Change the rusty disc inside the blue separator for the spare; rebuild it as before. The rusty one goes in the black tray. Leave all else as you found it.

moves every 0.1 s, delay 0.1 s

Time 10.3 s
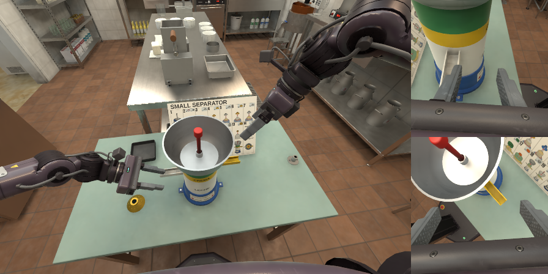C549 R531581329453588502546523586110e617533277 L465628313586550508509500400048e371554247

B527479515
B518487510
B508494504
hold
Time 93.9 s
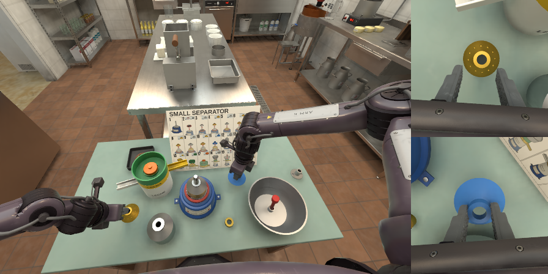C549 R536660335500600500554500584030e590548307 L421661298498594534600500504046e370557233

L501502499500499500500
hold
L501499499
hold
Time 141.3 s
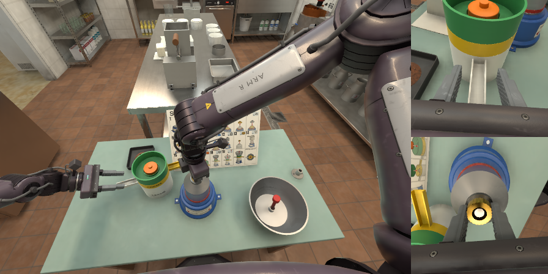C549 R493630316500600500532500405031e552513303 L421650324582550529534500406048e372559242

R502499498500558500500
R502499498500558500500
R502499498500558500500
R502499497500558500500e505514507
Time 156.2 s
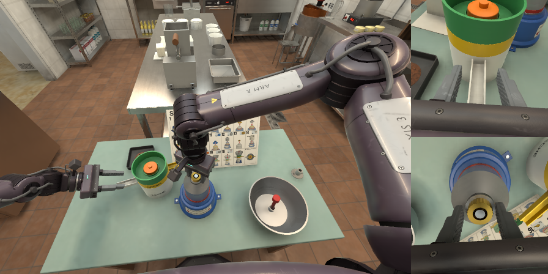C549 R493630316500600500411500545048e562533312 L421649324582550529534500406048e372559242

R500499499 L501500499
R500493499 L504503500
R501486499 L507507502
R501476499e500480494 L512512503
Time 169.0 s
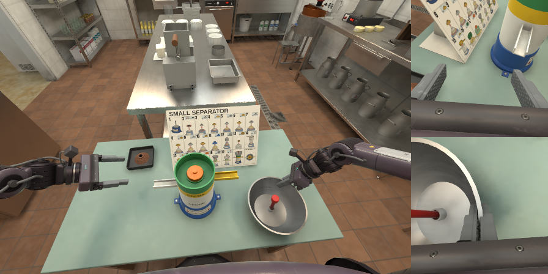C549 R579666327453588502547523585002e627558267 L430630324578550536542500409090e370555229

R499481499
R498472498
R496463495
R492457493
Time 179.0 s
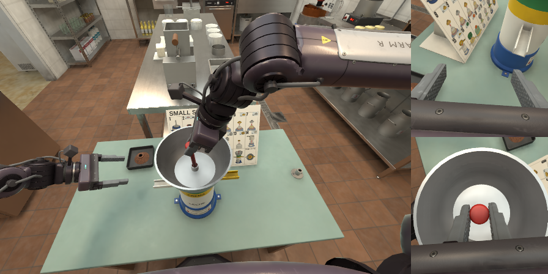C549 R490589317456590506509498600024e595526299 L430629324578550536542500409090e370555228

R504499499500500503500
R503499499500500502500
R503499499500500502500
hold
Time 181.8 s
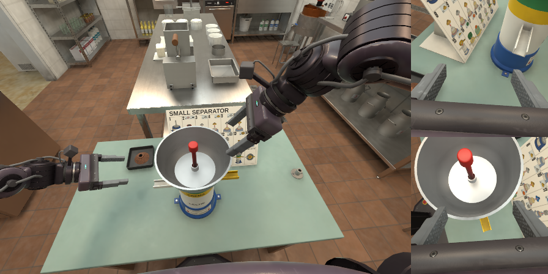C549 R522582319447584508514500599090e623539272 L430629324578550536542500409090e370555229

R541516504500503503500
R529512503500502502500
R517507502
R508503501
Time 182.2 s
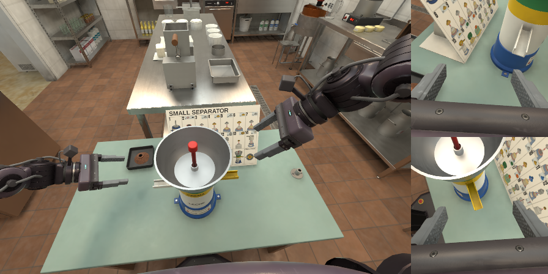C549 R537588321443582510517500599090e628546262 L430629324578550536542500409090e369555229

R502501500
hold
hold
hold
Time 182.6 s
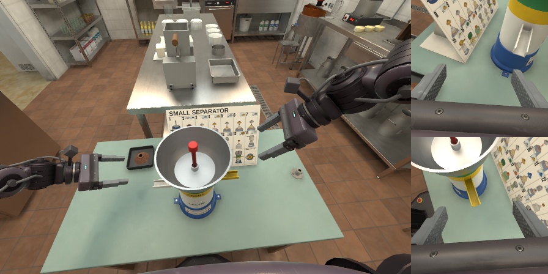C549 R538589322444582510517500599090e629546261 L430629324578550536542500409090e370555229

hold
hold
R500499499
hold
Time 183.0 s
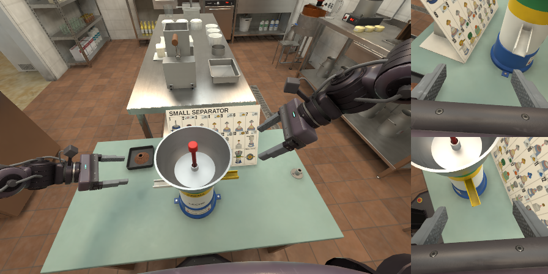C549 R538589322444582510517500599090e629546261 L430629324578550536542500409090e370555229

hold
hold
hold
hold
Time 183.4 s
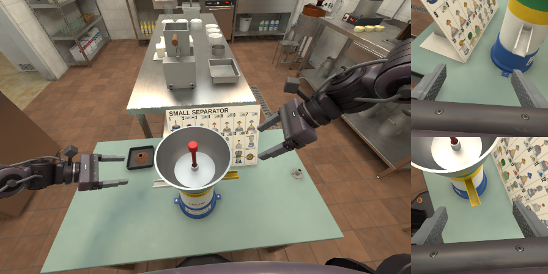C549 R538588322444582510517500598090e629546261 L430629324578550536542500409090e370555229

done
